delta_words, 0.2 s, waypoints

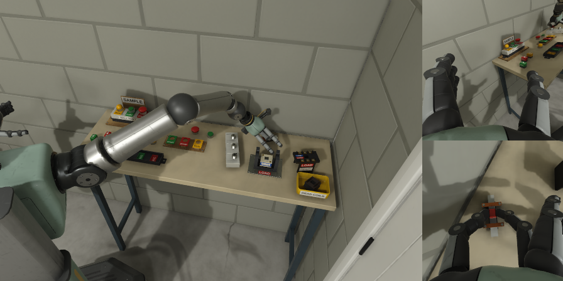R 259 916 978, 67 73 15, 26 -4 -96, 7, tips 0 -14 144, 23 94 136, 0 11 146, -23 97 133. L -802 781 927, 74 7 67, 62 31 -72, 126, tips 0 76 145, 23 -74 147, 0 -74 147, -23 -74 147. Base. Camera 1853, 0 70 72, 100 0 0

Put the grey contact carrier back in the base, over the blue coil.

R up 3 tipaway 0 close 7t500515493i500496502m500477488r500494505 L right 0 tipaway 0 B500500500
